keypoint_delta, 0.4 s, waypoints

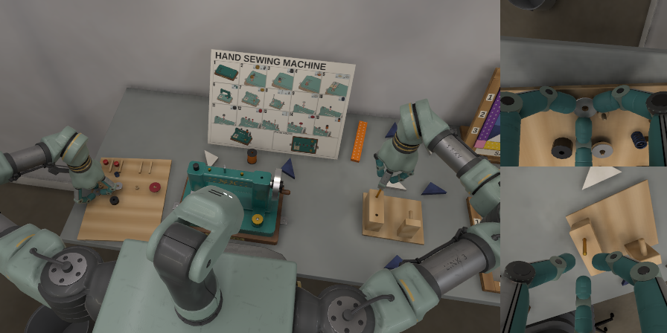R 366 890 570, 0 100 1, 45 0 -89, 22, tips 0 -19 146, 17 10 146, -16 9 146. L -444 1040 610, 0 100 0, -44 0 90, 20, tips 0 19 132, 15 -9 131, -15 -9 132. Base. Camera 1047, 1 83 56, 100 -1 0

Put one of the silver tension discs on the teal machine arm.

R500500500t500500500i499500500m501500500 L504483500507500485494500513t500497499i497502498m504502498 B500500500
